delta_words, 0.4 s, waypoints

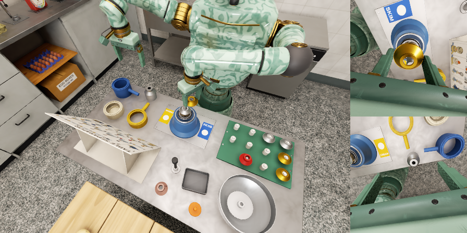R -209 434 607, 1 100 1, -90 1 43, 110. L 51 531 451, 1 100 0, -82 0 -57, 57. Base. Camera 758, -3 82 57, 100 4 0

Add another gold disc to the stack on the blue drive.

L left 26 down 4 away 18 tipleft 1 close 10 B500500500
